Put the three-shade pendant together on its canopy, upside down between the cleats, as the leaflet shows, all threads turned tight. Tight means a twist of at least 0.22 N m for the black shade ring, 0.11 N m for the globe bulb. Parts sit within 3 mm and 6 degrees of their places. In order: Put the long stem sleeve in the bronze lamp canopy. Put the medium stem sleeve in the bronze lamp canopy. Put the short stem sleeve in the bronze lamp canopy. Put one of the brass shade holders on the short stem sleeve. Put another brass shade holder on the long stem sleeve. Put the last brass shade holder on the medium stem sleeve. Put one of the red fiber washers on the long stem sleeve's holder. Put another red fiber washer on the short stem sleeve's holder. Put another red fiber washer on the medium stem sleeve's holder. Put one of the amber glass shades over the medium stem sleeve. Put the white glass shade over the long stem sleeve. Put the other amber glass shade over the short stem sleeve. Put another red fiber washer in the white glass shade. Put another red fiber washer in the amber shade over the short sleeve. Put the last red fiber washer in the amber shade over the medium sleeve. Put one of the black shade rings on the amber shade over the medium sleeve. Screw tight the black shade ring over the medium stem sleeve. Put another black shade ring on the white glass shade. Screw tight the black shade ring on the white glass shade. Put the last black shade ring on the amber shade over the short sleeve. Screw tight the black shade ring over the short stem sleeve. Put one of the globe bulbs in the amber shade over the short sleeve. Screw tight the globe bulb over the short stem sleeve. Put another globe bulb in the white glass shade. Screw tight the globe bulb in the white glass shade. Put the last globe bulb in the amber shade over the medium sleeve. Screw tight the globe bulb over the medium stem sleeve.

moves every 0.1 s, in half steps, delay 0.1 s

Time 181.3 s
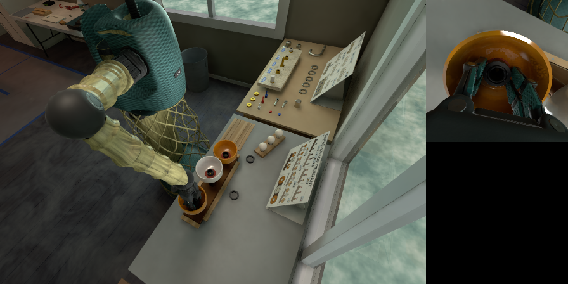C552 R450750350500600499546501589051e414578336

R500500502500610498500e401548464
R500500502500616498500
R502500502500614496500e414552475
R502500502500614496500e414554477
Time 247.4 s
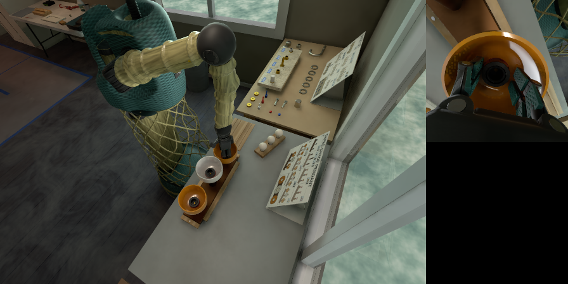C552 R492757424500600501480499598063e494581402

hold
hold
hold
hold
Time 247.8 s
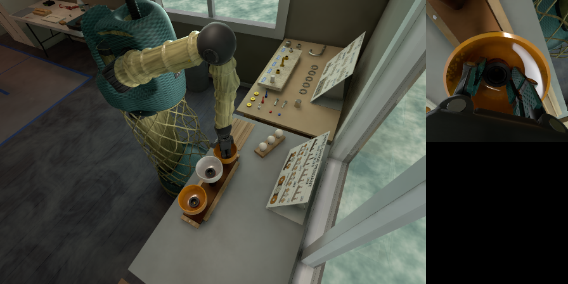C552 R492757424500600500480500598052e495581402

hold
R500500504500526500490
R500500504500572500500
R500500504500604500500
R500500504500616500500
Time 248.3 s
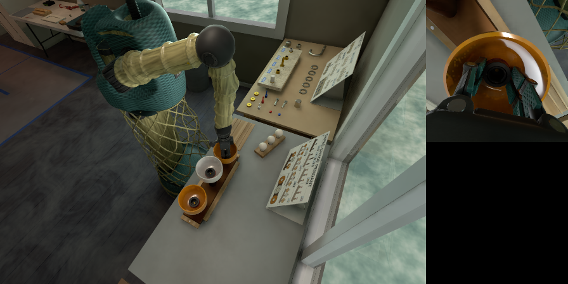C552 R492757424499600500503500600052e493582397

R500500502500616500500
R500500502500616500500
R500500502502616500500e431562385
R500500502502618498500
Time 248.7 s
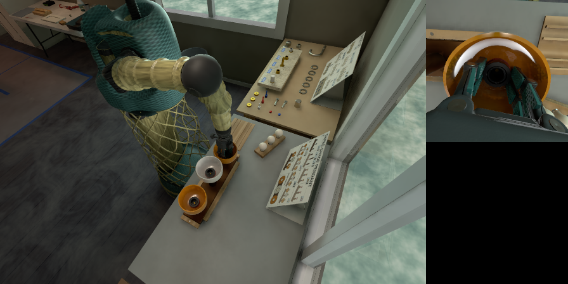C552 R492757424499600499577501564052e482591374

R500500502502616498500
R500500502502616500500
R500500502500618498500e441566430
R500500502500618498500
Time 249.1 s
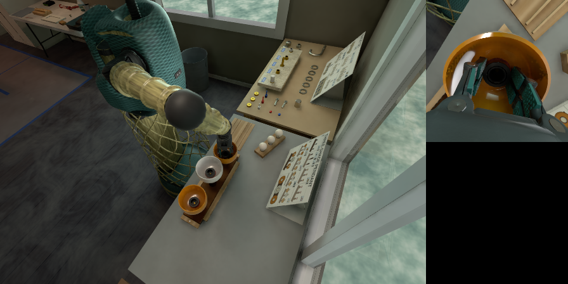C552 R492758424499600500599501484051e469603356

R500500502502616498500e445564446
R500500502502616498500
R500500502500614500500e454554459
R500500502500612500500
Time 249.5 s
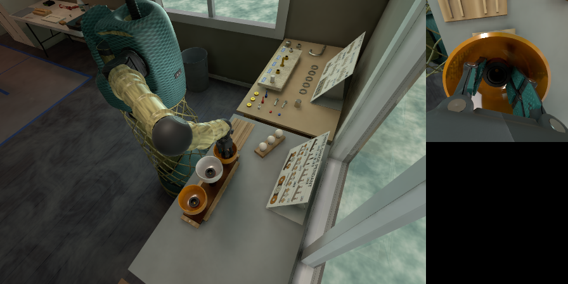C552 R492758424500600500552500415051e458616345

R498500502500610500500e459554470
R498500502500610500500
R498500502500610500500e462550476
R500500502502610500500
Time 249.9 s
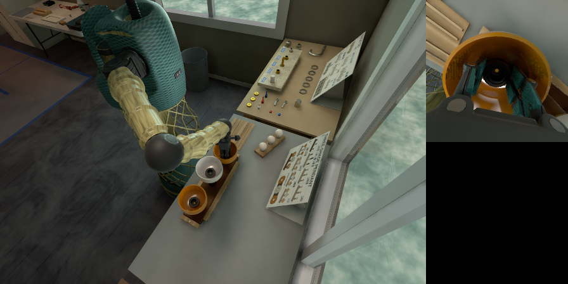C552 R492758424499600500474500404051e450627338

R500500502502608498500
R500500502500610498500e466544482
R500500502500610500500
R500500502502610498500e465544486
